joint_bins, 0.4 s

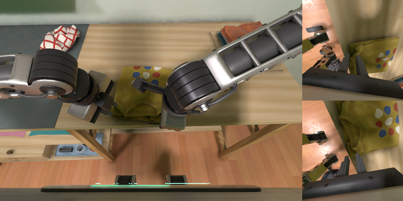R joints 94 24 -112 134 -119 73 33, 304 -42 874, 26 10 -96, 96 -14 25, 20. L joints 65 51 -83 138 -122 82 153, 321 120 874, 22 -17 -96, 89 -37 27, 20. Torso joints 397. Base. Head 0 58. Camera 109 0 1255, 53 0 -85, 0 -100 0

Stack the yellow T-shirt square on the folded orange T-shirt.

140 128 128 119 148 119 96 134 136 142 134 126 147 126 101 102 126 128 128 128 128 128
